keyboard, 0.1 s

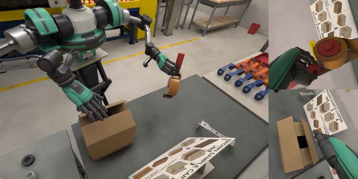R -179 473 368, -20 98 6, 93 21 -32, 28, tips 56 104 74, 26 141 100, 4 153 102, -17 145 97, -40 123 85. L 270 492 657, 91 30 -30, 25 20 95, 16, tips 14 -37 123, 21 -70 125, 5 -68 125, -12 -66 122, -28 -67 110. Base. Camera 796, 5 70 71, 100 -7 0

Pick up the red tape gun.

L> r23 s4 i1 e3 x15
